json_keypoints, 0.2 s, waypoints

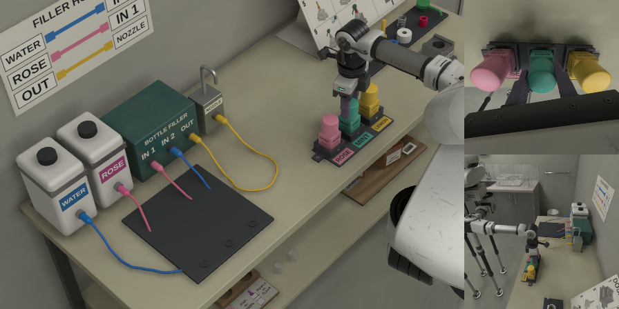R 591 -468 91, 0 -1 -100, 2 -100 1, 41. Base. Camera 32 884 1426, 40 -58 -72, -86 -51 -7
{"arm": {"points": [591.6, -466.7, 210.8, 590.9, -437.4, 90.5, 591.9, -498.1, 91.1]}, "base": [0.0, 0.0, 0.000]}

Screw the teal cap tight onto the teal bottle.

{"arm": {"points": [591.7, -467.2, 210.8, 590.8, -430.2, 90.6, 592.0, -505.9, 91.1]}, "base": [0.1, -0.1, 0.000]}
